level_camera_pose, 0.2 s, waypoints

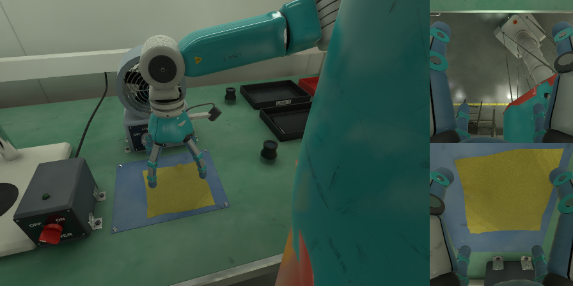R -86 337 366, -1 100 -1, -50 -1 -87, 126, tips 0 -70 123, 70 0 123, 0 70 123, -70 0 123. L -224 -123 80, 0 100 0, 50 0 87, 126, tips 0 73 123, 73 0 123, 0 -73 123, -73 0 123. Camera 409, 0 62 79, 100 0 0
R479584342499600499450499413126t500500500i500500500m500500500r500500500 L444469270500600500550500587126t500500500i500500500m500500500r500500500

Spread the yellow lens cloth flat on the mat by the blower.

R478585342499600500451499413110t500509502i486500503m500486503r514500503
